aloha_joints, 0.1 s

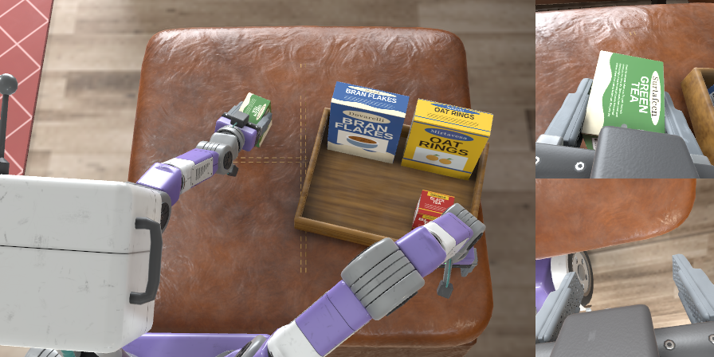R joints 38 19 -15 104 -11 43 -44, 289 -524 720, 0 0 -100, 0 -100 0, 94. L joints -21 88 -9 56 6 -16 -16, 716 -129 613, 79 -36 -50, -41 -91 0, 63. Torso joints 16. Camera -223 -232 2245, 42 4 -90, 2 -100 -3
[-0.369, 1.529, -0.165, 0.971, 0.103, -0.277, -0.272, 0.67, 0.665, 0.329, -0.260, 1.812, -0.195, 0.743, -0.774, 1.00, 0.016]

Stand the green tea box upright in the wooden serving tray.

[-0.319, 1.527, -0.065, 0.968, 0.181, -0.285, -0.455, 0.65, 0.666, 0.332, -0.260, 1.813, -0.194, 0.739, -0.775, 1.00, 0.018]
